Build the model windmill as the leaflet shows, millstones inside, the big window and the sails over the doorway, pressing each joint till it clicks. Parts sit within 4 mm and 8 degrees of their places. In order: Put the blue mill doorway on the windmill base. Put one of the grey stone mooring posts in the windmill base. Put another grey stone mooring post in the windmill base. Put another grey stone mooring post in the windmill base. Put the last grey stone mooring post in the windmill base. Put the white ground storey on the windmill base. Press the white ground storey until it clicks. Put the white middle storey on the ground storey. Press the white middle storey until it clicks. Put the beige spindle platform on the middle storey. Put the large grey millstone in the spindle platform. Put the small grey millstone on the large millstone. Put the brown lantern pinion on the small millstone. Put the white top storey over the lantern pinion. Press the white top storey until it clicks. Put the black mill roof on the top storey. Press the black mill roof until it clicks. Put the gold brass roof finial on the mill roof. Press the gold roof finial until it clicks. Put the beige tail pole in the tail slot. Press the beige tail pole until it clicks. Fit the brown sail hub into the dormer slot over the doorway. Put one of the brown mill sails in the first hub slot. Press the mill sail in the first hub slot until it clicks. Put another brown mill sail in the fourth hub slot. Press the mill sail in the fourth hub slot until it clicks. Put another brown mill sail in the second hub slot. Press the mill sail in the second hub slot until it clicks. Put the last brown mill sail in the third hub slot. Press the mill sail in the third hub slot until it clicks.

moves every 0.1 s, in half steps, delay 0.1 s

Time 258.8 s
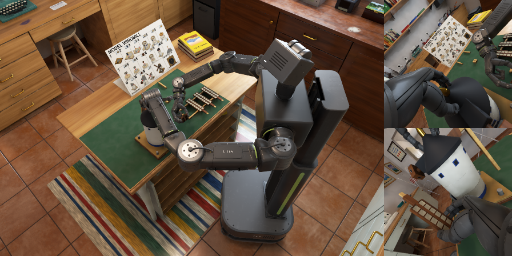C553 R482781473561517422422532446030t513516605i520560606m505559605r491536547l482535543e541747542 L447746460499600501545501411041t512487604i520434605m505432605r492465553l482467547e492711377

R496514463499500453500
R495512468502500453500
R492508471503500454500
R490502477508500455500
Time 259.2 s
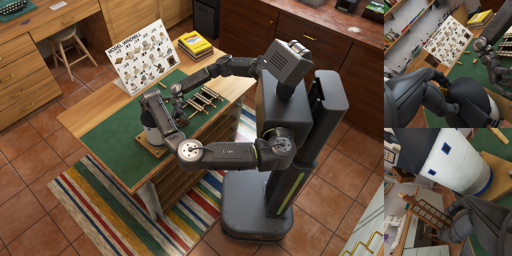C553 R482782467563499422434552446030t512516605i520560606m505559605r491536547l482535543e537749537 L447746460499600501545501411041t512487604i520434605m505432605r492465553l482467547e492711377

R490500484508502461500
R490498490508502468500
R492500494505502478500
hold
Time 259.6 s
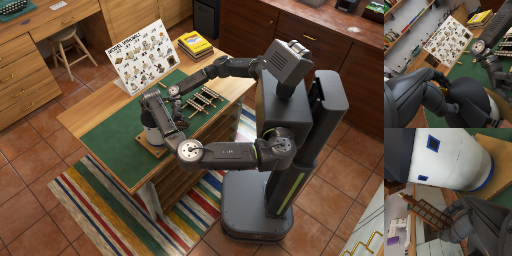C553 R481781463561488422447568449030t512516605i520560606m505559605r491536547l482535543e533749534 L447746460499600501545501411041t512487604i520434605m505432605r492465553l482467547e492711377

R494504501501500496500
hold
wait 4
R492500501500498500500
R488494498500496500500
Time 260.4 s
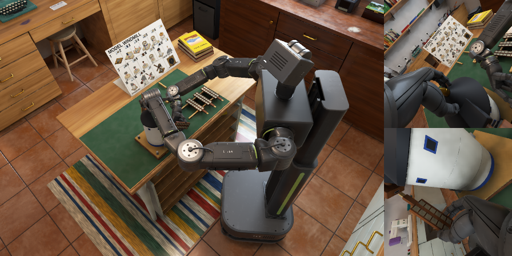C553 R481780463560487421449570449030t512516605i520560606m505559605r491536547l482535543e533749534 L447746460499600501545501411041t512487604i520434605m505432605r492465553l482467547e492711377

R485492496
R487492494
hold
R493500499500500500500
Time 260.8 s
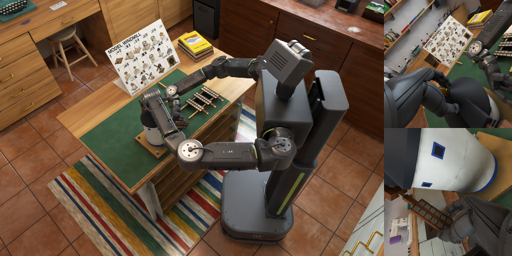C553 R479779462562487422450570449030t512516605i520560606m505560605r491536547l482535543e531748533 L447746460499600501545501411041t512487604i520434605m505432605r492465553l482467547e492711377

hold
hold
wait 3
R493502499t505537485i498482494m499482493
R490500497499500502500t507547475i497476491m499477489
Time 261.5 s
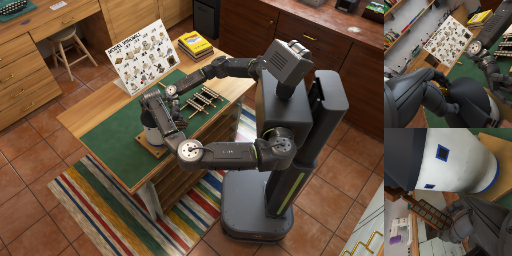C553 R479778461562487422450570449030t512516605i520560606m505559605r491536547l482535543e531748533 L447746460499600501545501411041t512487604i520434605m505432605r492465553l482467547e492711377

R488502496498500503500t507547474i497475490
R488506496496502505500t507548473i498474490m501475488
R488510496495502503500
R490512497495500503500
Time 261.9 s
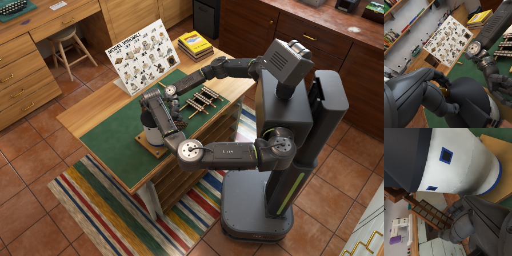C553 R478778461562487422449568448029t511518604i518559605m502559605r491536547l482535543e530748532 L447746460499600501545501411041t512487604i520434605m505432605r492465553l482467547e492711377

R491510498
Rt506539483i496480493m501480492
Rt502515497i498493499m500493498
Rt500499500i500501500m499500500
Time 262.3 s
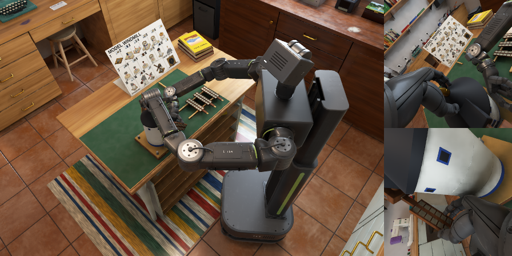C553 R477779460562487423448566446029t512517605i521559605m505559605r491536547l482535543e529749530 L447746460499600501545501411041t512487604i520434605m505432605r492465553l482467547e492711377

Ri501501500m499501500
Rt500500499i501502500m499502500
Rt500500499i500503500m500503500
Rt501496499i500506500m500506500r500499501l500500501
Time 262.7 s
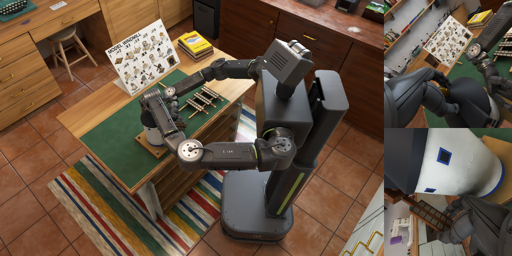C553 R477779460562487423447566446035t511513604i521561606m504561605r491536547l482535543e529749530 L447746460499600501545501411041t512487604i520434605m505432605r492465553l482467547e492711377

Rt501492500i499510500m501511500r501498503
Rt502492500m501509500r500499505l501498504
Rt501496501i499504500m501504500l501497504
R496506505t500500501r500500502l500499504
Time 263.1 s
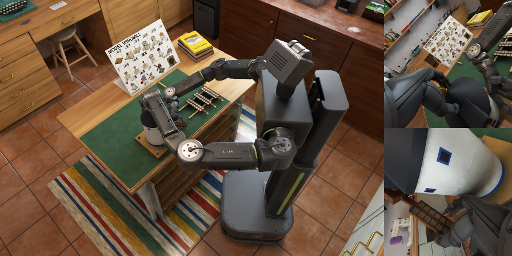C553 R477779460562487423447566446053t513506604i520571606m505571605r492534551l482534545e529749530 L447746460499600501545501411041t512487604i520434605m505432605r492465553l482467547e492711377

R498512519502500497500t500502500r500500502l500500503
R501522537505500494500t500502500
R516530554508500493500t500502500r500500502e519490528
R533534562r500500502l500500501e533490539
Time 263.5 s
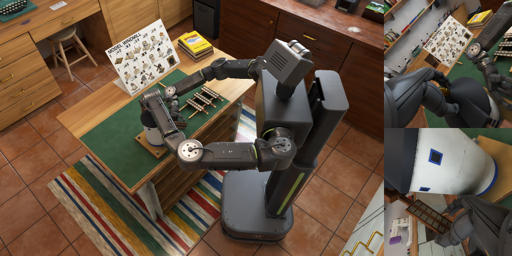C553 R478780463562487422449568448051t513507605i520571606m505571605r491534553l482533549e530749531 L447746460499600501545501411041t512487604i520434605m505432605r492465553l482467547e492711377

R547528560502500497500
R553522552
R548510530 L496520502
R537500509l501500500 L496522505
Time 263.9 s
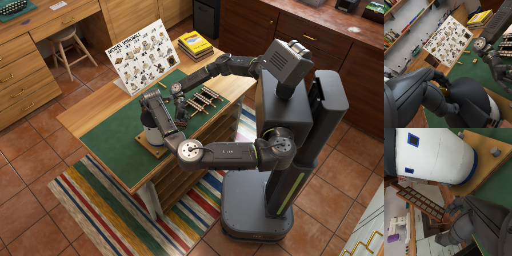C553 R486784472561488422450570449050t513508605i520571606m505571605r492534555l482533550e536748538 L447746460499600501545501411041t512487604i520434605m505432605r492465553l482467547e492711377

R517492495 L496524505
R499486492 L496526505t501491500i500505500m500506500
R487486490 L498528506
R483486492 L498530506
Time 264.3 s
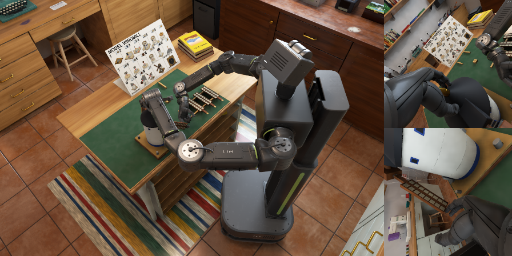C553 R490782471561488422450570449050t513508605i520571606m505571605r492534555l482533550e540747541 L447747460499600501545501411042t511487604i520434605m505433605r492465553l482467547e492711377

R483488492
R485488490 L499532504t502489499
R486490492i504501500 L498532503
hold
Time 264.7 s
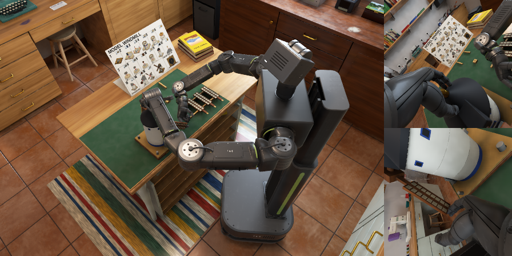C553 R489780470561488422451571450050t513508605i515571605m505571605r492534555l482533550e539746541 L447747461499600500545501411042t509489604i520436605m504433605r492465553l482467547e492711377

Ri507500500
hold
Ri508500500
Ri509500500
R491500498i509499500 L496528502
R495506503i510499500 L497526500
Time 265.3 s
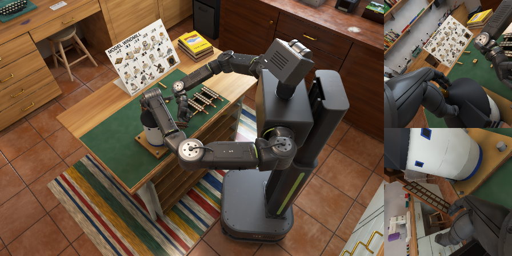C553 R489780470562488422451572450050t513508605i515571605m505571605r492534555l482533550e539746541 L447747461499600500545501411042t509489604i520436605m504433605r492465553l482467547e492711377

R499512507 L496522499
R503516510i509499501 L494518498
R503514510 L493516499
R499510507i505500500
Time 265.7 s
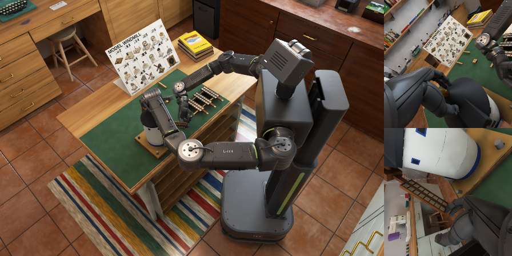C553 R490782471562488422451571450050t513508605i522569605m505571606r492534555l482533550e540747541 L447747460499600501545501411042t510488604i521435605m504432605r492465553l482467547e492711377

Ri504501500
Ri502502500
Ri501502500
Lm500506499
Ri500503500
Ri499503500
Ri498503500
hold
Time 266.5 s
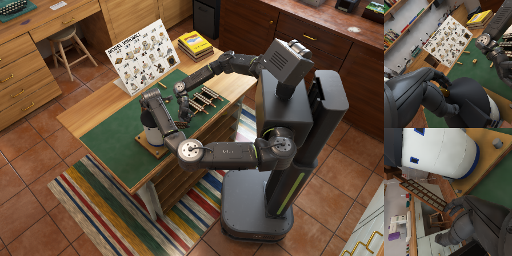C553 R490782472562487422450570449050t513508605i524570606m505571606r492534555l482533550e540747541 L447747460500600501545501411042t511488604i521435605m505432605r492465553l482467547e492711377

Ri498501499
Ri497500500
R495508506i498499500 L494512501t501492499i499503499m500504499
R489516520500500503500 L494492501t500497500i500501500m500501500
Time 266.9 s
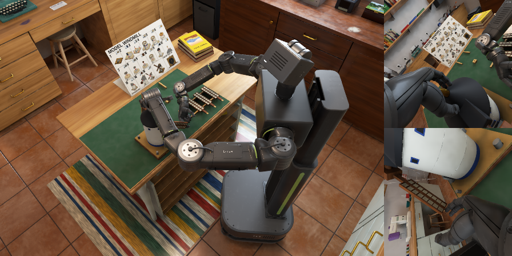C553 R490782472561487422450570449051t513508605i521572605m505571606r492534555l482533550e540747541 L447747460500600501545501411042t511488604i521435605m505432605r492465553l482467547e492711377

R484526533503500505500 L496466502t500501500i500499500m500499500e502470484
R481524536510500513500 L496438502t500502500i500499500
R485516532521496522500 L501420498t500505500i500494500m500495500r500500501l500500501
R487504526529494528500e499464520 L508420471501504506500t501504500m500497500
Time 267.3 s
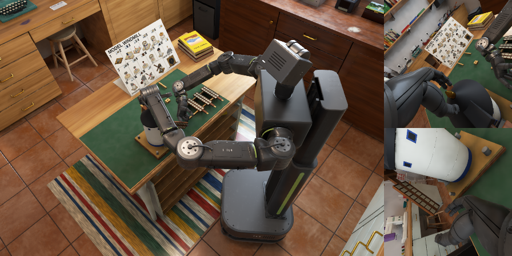C553 R488785476562491422448570451050t513508605i520571605m505571606r492534555l482533550e540747541 L447742460500600500545500411042t511488604i521434605m505432605r492465553l482467547e492707377

R485496522532494531500e500458523 L514430437501506511500i499497500r500500502l500500501
R482490519532494531500e504456524 L519454403501504511500l500500501
R482484516533494532500 L525478382501500508500t501501500l500500501
R483478515532494533500 L528492372502498504500r500501501l500500501
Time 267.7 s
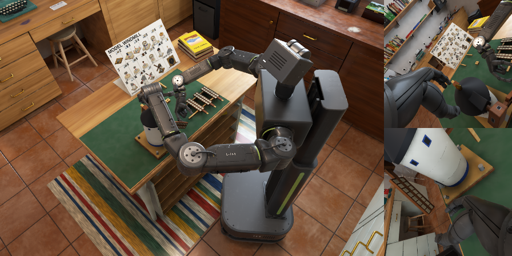C553 R486785480564519425436567462050t513508605i520571605m505571606r492534555l482533550e540741544 L450728449494600501543504410050t512491604i520429605m505429605r492466555l482467549e494702367

R483474515532492533500 L531500368502496501500
R482468513531492532500 L531500368500494497500
R481464511531492532500 L532498367498492496500e569506376
R483460509531494532500 L532496367499490494500e576506382
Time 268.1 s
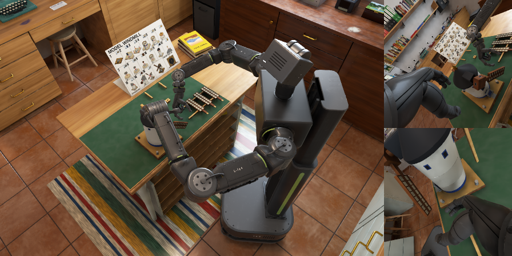C553 R483781482561545434425560472050t513508605i520571605m505571606r492534555l482533550e541735547 L455727426492600502546506411050t512492604i520429605m505429605r492467555l482467550e500704345

R483456509532494533500 L532492367499490494500e582506391
R484452508531492532500 L531490371499488492500e585502404
R483450509531492532500 L529488377497486490500
R484448508529492534500e501462508 L523488398497486490500
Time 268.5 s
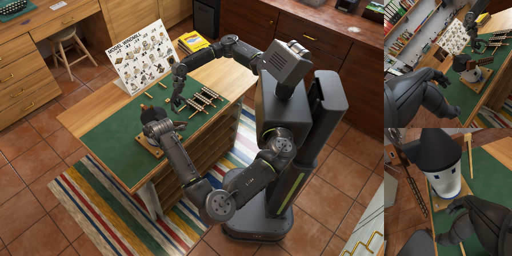C553 R480773484552568448415549479050t513508605i520571605m505571606r492534555l482533550e542728550 L460725403495600502552504414050t512492604i520429605m505429605r492467555l482467550e512704328

R484448508529494534500e498456506 L516490423497488490500
R484448508529494534500e501464506 L509496456
R484448508531494532500e498470503 L503500480
R484448508529494534500e496468502
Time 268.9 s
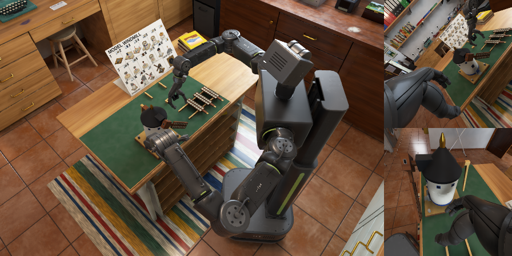C553 R477764485538585463408534483050t513508605i520571605m505571606r492534555l482533550e542722551 L464724390499600501557502418050t512492604i520429605m505429605r492467555l482467550e521704320

R484448508529492534500e496468502
R487450507529492534500e494476498
R488452508529494534500e494478498 L498502503e509506492
R488456508529494534500 Le509508492
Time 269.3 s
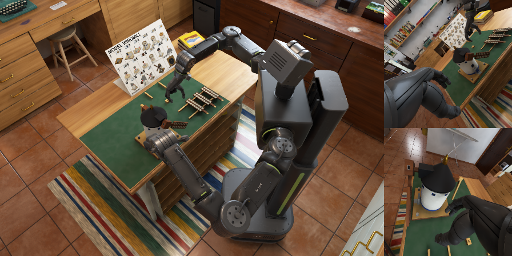C553 R474755487521596481403518484050t513508605i520571605m505571606r492534555l482533550e542717552 L464723389499600501557501418050t512492604i520429605m505429605r492467555l482467550e521704319

R487462510528494532500
R488468508522496527500
R491478508517496521500
hold
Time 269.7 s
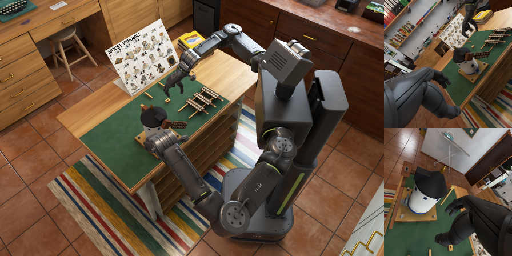C553 R472748488503600497401503483050t513508605i520571605m505571606r492534555l482533550e542714552 L464724389499600501557501418050t512492604i520429605m505429605r492467555l482467550e521704319

hold
R496502502
hold
hold
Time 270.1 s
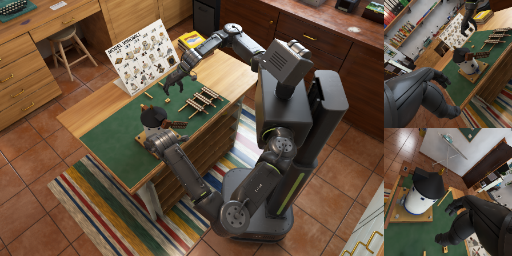C553 R472747489499600500402500482050t513508605i520571605m505571606r492534555l482533550e543714552 L464723389499600501557501418050t512492604i520429605m505429605r492467555l482467550e521705319

hold
hold
hold
L498502506
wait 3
